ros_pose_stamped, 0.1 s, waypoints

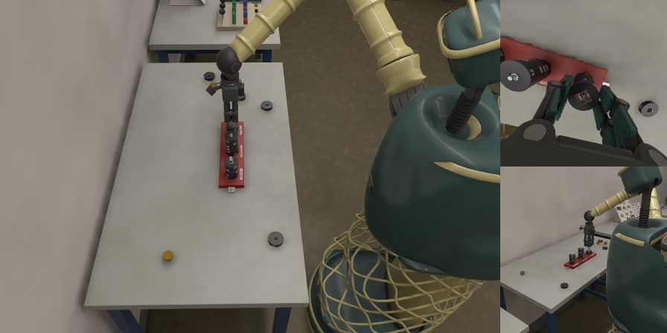R 664 -343 112, 0 0 -100, 11 -99 0, 48. Base. Camera 509 769 1153, 5 -64 -77, -100 -8 1
pose: {position: {x: 0.6642, y: -0.3431, z: 0.1117}, orientation: {x: -0.999, y: -0.053, z: 0.000, w: 0.001}}
gripper: {position: 0.0480}
base: {forward: 0.0000, left: 0.0000, turn_left: 0.000}

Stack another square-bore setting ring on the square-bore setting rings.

pose: {position: {x: 0.6642, y: -0.3431, z: 0.0817}, orientation: {x: -0.999, y: -0.053, z: -0.001, w: 0.001}}
gripper: {position: 0.0384}
base: {forward: 0.0001, left: 0.0000, turn_left: 0.001}
